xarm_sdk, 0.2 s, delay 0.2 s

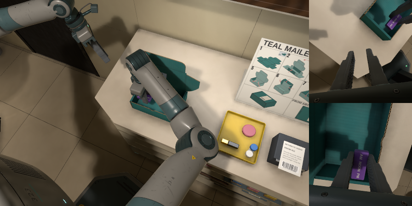R 576 69 85, 0 0 -100, -97 -23 0, 29. L 578 280 218, 8 -34 -94, -46 -85 27, 26. Base. Camera 282 -291 934, 31 33 -89, 61 -79 -9
right.set_servo_cartesian([575.9, 69.2, 84.7, -179.9, -0.1, -76.5])
right.set_gripper_position(194)
left.set_servo_cartesian([578.4, 280.1, 217.6, 164.1, -12.6, -24.7])
left.set_gripper_position(174)
base.move(0.0, 0.0, 0.0)

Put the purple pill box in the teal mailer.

right.set_servo_cartesian([576.8, 69.4, 19.2, -179.7, 0.0, -76.5])
right.set_gripper_position(168)
left.set_servo_cartesian([578.6, 279.9, 217.6, 164.1, -12.5, -24.7])
base.move(0.0, -0.1, 0.0)
